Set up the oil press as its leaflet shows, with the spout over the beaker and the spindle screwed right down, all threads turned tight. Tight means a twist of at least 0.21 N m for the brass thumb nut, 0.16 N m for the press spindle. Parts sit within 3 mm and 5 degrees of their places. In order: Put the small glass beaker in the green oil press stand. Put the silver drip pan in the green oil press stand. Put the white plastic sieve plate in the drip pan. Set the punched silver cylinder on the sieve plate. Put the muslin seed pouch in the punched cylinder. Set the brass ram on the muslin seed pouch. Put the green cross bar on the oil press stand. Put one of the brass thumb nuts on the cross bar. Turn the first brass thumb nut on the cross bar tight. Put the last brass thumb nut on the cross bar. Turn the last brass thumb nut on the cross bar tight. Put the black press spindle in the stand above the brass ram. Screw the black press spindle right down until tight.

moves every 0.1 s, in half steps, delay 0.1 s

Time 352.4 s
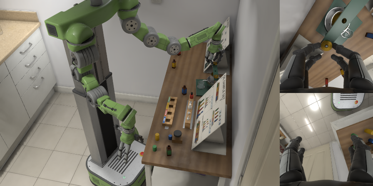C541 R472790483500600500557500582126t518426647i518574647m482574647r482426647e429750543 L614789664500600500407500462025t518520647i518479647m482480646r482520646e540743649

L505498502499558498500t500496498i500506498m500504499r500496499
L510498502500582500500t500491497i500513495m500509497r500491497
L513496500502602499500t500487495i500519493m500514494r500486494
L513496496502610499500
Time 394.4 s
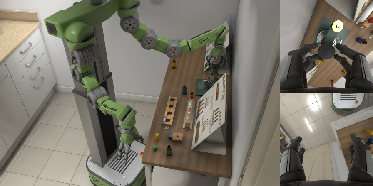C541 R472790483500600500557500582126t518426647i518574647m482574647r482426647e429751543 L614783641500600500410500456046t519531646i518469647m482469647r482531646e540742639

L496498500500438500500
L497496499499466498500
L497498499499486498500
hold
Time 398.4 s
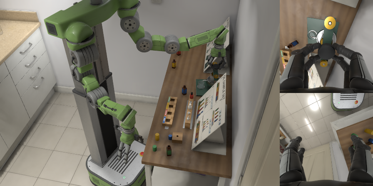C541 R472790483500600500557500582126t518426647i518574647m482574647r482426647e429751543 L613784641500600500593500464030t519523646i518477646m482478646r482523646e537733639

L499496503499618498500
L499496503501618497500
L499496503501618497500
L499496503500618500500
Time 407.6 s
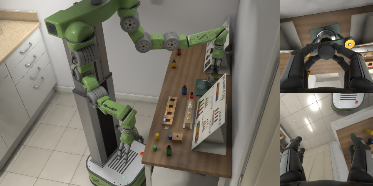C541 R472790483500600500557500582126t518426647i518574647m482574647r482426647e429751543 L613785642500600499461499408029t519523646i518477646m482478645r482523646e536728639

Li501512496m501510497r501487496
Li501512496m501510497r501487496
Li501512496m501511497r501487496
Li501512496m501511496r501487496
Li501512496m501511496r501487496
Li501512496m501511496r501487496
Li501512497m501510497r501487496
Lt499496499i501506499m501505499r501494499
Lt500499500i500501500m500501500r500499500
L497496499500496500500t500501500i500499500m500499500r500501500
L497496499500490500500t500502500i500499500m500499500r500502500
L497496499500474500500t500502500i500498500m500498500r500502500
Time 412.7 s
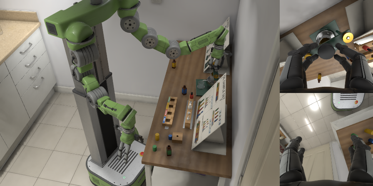C541 R472790483500600500557500582126t518426647i518574647m482574647r482426647e429751543 L613785642500600500435500424046t519531646i518469646m482469646r482531647e539744639

L497498499
hold
Lt500498500i500502500m500502500r500497500
Lt500492500i500508500m500507500r500492500
L497498499500502500500t500489500i500511500m500511500r500489500
Lt500498500i500504499m500504500r500496499
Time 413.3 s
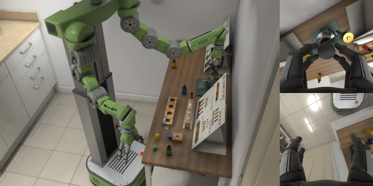C541 R472790483500600500557500582126t518426647i518574647m482574647r482426647e429751543 L613785641500600500435500424032t519524646i518476647m482476646r482524647e539744639

L497498499500504500500t500496499i500508498m500508498r500491497
L498498501500504500500t500493497i500513496m500513496r500486495
L498498501500506500500i500512497m500511497r500487497
L496498500499512498500t500496499i500508498m500508498r500490497
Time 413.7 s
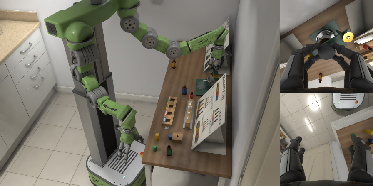C541 R472790483500600500557500582126t518426647i518574647m482574647r482426647e429751543 L614785642500600500433500426029t519523646i518477646m482478646r482524646e539743639

L496496500499522498500m500507498
L497498499500542500500r500489497
L497498499500566500500t499495499i500509497m500508498
L496498500502588499500
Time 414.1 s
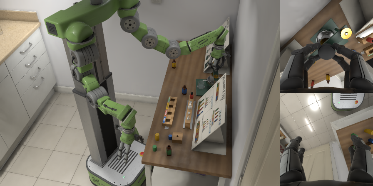C541 R472790483500600500557500582126t518426647i518574647m482574647r482426647e429751543 L613785641500600499409500458030t519523646i518477646m482477646r482524646e539743639

L496498500502600499500t499494498i500510497m500510497r500487496
L497498499500608500500t500493498i500512497m500511497r500486496
L498498501500608500500i500513496m500512496
L496498502500608500500r500485496
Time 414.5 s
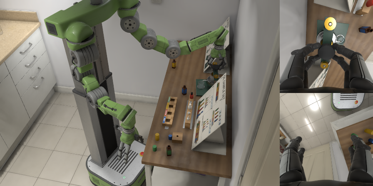C541 R472790483500600500557500582126t518426647i518574647m482574647r482426647e429751543 L613785641500600500403500525029t519523646i518477646m482477646r482524646e539743639

L498498501500608500500
L498498501500610500500
L496498502499610498500
L498498501499608498500
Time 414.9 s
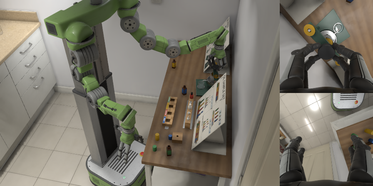C541 R472790483500600500557500582126t518426647i518574647m482574647r482426647e429751543 L613785641500600499461501592029t519523646i518477646m482478646r482523646e539741639

L498498501502608499500
L498498501502608499500
L498498501500608500500
L498498501500608500500
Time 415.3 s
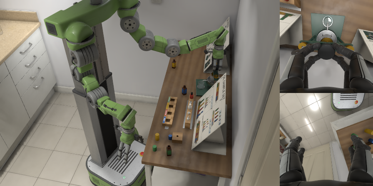C541 R472790483500600500557500582126t518426647i518574647m482574647r482426647e429751543 L613785641500600500539500592029t519523646i518477646m482478646r482523646e538740639

L498498501499608498500
L498498501499608498500
L497498499500608500500
L498498501502608499500
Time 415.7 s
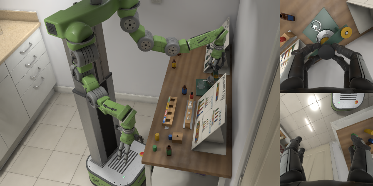C541 R472790483500600500557500582126t518426647i518574647m482574647r482426647e429751543 L613786641500600500590500544029t519522646i518477646m482477646r482523646e538738639

L497498499501606497500
L497498499500586500500
L498498501500564500500
L498498501500548500500
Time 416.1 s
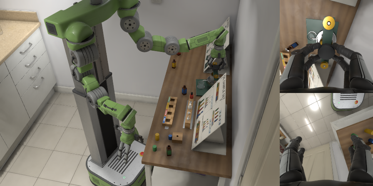C541 R472790483500600500557500582126t518426647i518574647m482574647r482426647e429751543 L613786641500600500597500477029t519522646i518477646m482477646r482523646e537736639

L497498499500536500500
L497498499500532500500
L497498499499532498500
L497498499499532498500
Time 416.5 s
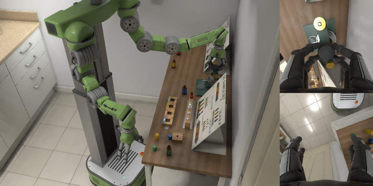C541 R472790483500600500557500582126t518426647i518574647m482574647r482426647e429751543 L613786641500600500589499454029t519522646i518477646m482477646r482523646e537735639

L497498499500532500500
L498498501500534500500
L498498501500534500500
L497498499500532500500
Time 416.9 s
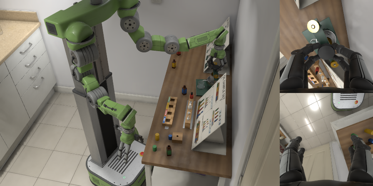C541 R472790483500600500557500582126t518426647i518574647m482574647r482426647e429751543 L613786641500600500575500434029t519522646i518477646m482478646r482523646e537734639

L497496499500532500500
L498496501500534500500
L498498501500534500500
L498496501502526499500
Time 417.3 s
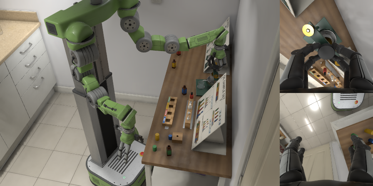C541 R472790483500600500557500582126t518426647i518574647m482574647r482426647e429751543 L613786641500600500560500420028t520522646i518477646m482478646r482523646e537733639

L497496499501516497500
L498496501499512498500
L498498501500500500500
Li500514495m500509497r500486495
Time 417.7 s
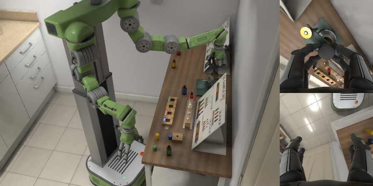C541 R472790483500600500557500582126t518426647i518574647m482574647r482426647e429751543 L613786641500600500555500417028t520522646i518477646m482479645r482522646e536733639

hold
hold
hold
L498496501500508500500
L499496503500512500500
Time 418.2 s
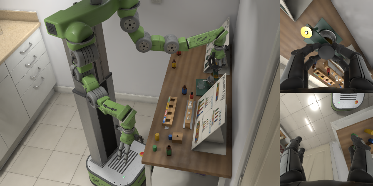C541 R472790483500600500557500582126t518426647i518574647m482574647r482426647e429751543 L613786641500600500554500416028t520521646i518477646m482479645r482522646e536733639

L501496502500516500500
L500496500500516500500
hold
hold
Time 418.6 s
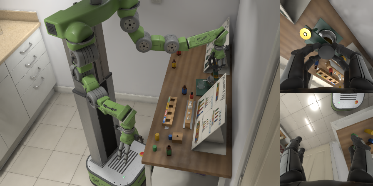C541 R472790483500600500557500582126t518426647i518574647m482574647r482426647e429751543 L613786641500600500549500413028t521521646i518478646m482479645r482522646e537733639

Lt499496499i501510497m501507498r501489497
Lt499499499i500503499m500503499r500496499
L498496501t500501500i500499500m500501500r500501500
Lt500502500i500498500m500500499r500501500
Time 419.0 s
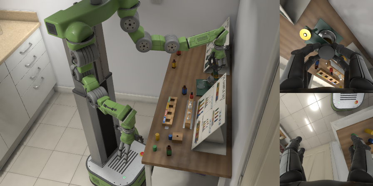C541 R472790483500600500557500582126t518426647i518574647m482574647r482426647e429751543 L613786642500600500548500412030t521522646i518476646m482477646r482524646e537733639

Lt500502500i500498500m500499500r500501500
L498494501500502500500t500503500i500498500m500499500r500502500
L498478501t499506500i500494500m500495500r500506500
L496460500t499512501i500489501m500487501r500513500
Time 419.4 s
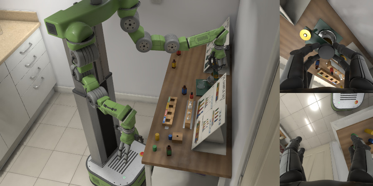C541 R472790483500600500557500582126t518426647i518574647m482574647r482426647e429751543 L614783642500600500547500411039t520527646i518473646m482473646r482528647e537732639

L484440499t498512501i500489501m500485501r500513500
L466428499m500490501r500508500
L434434497i500496500m500496500
L407450497i500498500
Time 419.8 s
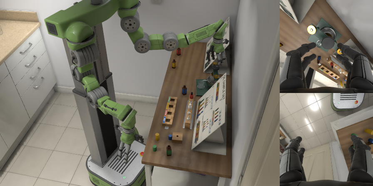C541 R472790483500600500557500582126t518426647i518574647m482574647r482426647e429751543 L604769641501600500547499412058t519537647i518463647m482462647r482538647e531728639

L398464497
L404472496i500499500
L423480498
L444486499
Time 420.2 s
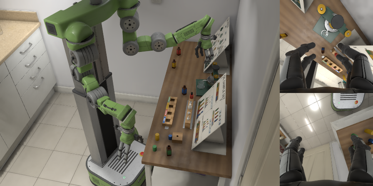C541 R472790483500600500557500582126t518426647i518574647m482574647r482426647e429751543 L586763641502600500547499411059t519538647i518462647m482462647r482538647e514728638

L470494499
L489498501
hold
hold
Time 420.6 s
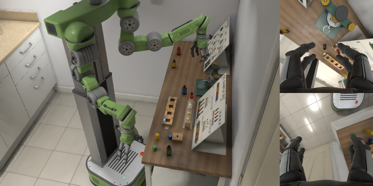C541 R472790483500600500557500582126t518426647i518574647m482574647r482426647e430751543 L584763641500600500547500411059t519538647i518462647m482462647r482538647e511726638

hold
hold
L496500500
hold
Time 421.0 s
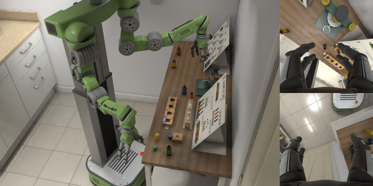C541 R472790483500600500557500582126t518426647i518574647m482574647r482426647e429751543 L584763641500600500547500412059t519538647i518462647m482462647r482538647e511726638

hold
L498500501
hold
hold
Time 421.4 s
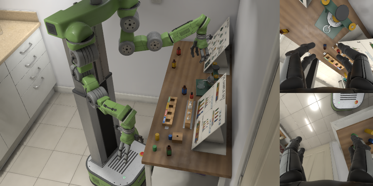C541 R472790483500600500557500582126t518426647i518574647m482574647r482426647e430751543 L584764641500600500547500412059t519538647i518462647m482462647r482538647e511727638

hold
hold
hold
hold
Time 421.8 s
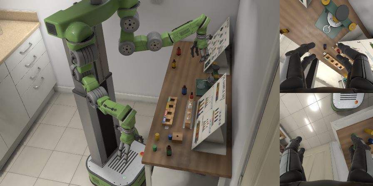C541 R472790483500600500557500582126t518426647i518574647m482574647r482426647e429751543 L584764641500600500547500412059t519538647i518462647m482462647r482538647e511727638

L498498501
done
